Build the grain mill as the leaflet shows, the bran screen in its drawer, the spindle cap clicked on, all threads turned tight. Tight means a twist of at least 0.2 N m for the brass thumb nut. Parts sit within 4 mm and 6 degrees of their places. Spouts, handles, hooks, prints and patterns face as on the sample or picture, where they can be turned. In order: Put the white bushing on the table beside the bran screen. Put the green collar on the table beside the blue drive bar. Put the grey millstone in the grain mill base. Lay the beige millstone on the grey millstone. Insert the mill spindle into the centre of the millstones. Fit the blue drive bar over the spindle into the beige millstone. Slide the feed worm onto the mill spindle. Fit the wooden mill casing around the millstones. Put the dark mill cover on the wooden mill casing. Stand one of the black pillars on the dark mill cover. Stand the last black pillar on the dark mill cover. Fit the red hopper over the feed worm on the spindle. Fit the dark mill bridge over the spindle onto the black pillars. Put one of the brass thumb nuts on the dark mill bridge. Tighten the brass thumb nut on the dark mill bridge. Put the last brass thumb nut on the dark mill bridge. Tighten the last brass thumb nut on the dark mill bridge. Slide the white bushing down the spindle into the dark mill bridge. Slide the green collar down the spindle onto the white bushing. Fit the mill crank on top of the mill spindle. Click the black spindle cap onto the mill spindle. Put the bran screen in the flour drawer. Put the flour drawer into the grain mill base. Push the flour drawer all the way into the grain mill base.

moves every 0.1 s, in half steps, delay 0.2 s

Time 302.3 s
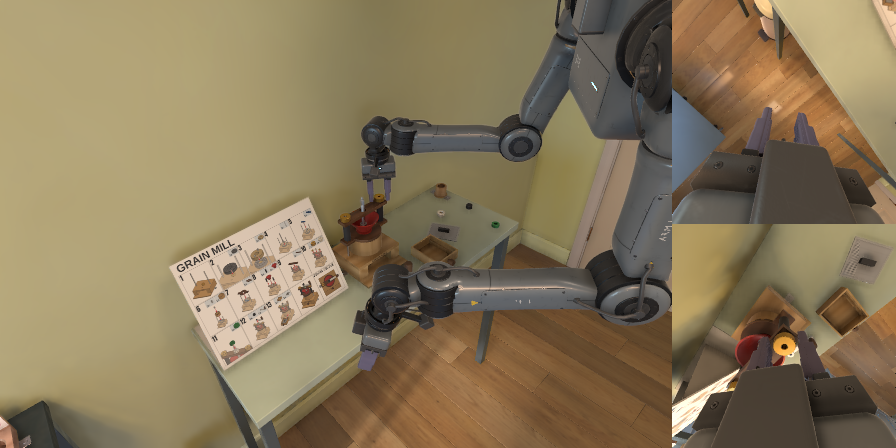C536 R521674518500600500597500523039e608620493 L503686385474597505518500598034e606623367

R500500500500394500500
R500500500500392500500
R500500500499392498500
R500500500499394498500
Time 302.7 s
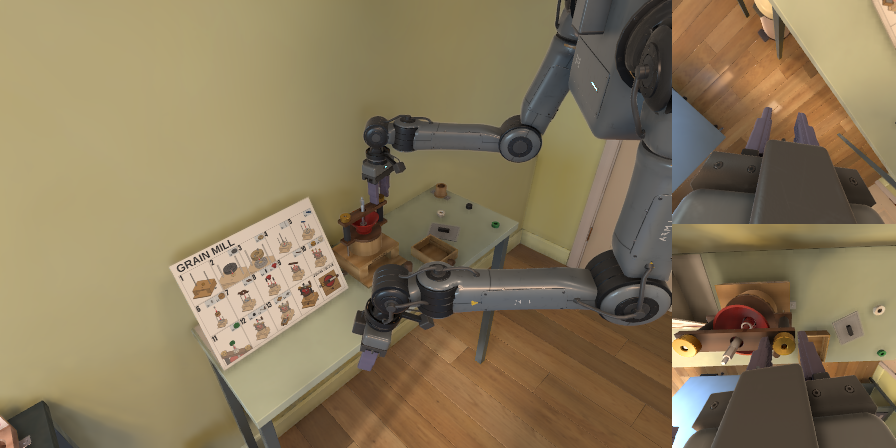C536 R521674518500600501549499587039e607620493 L503686385474597505518500598034e606623367

R500500500500392500500
R500500500500392500500e480492504
R500500500500392500500
R498498501500392500500
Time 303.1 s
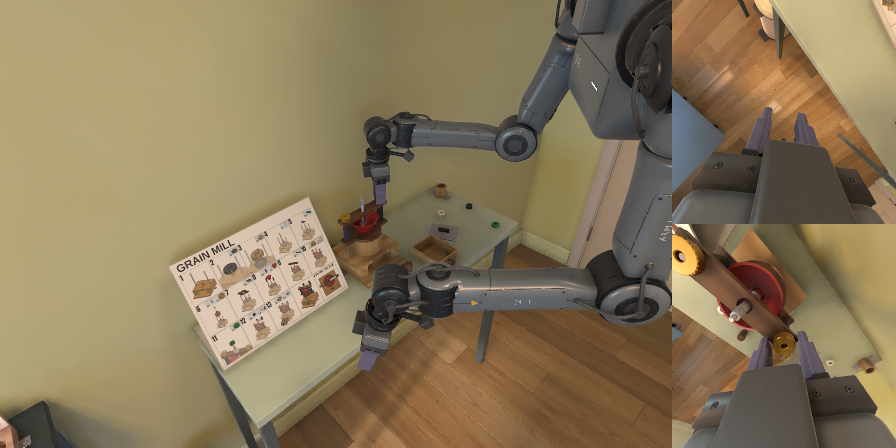C536 R521674518500600501469499595039e604619493 L503686385475597505518500598034e606623367

R500500500499392498500
R500500500499394498500
R500500500500394500500
R500500500500398500500e487494509
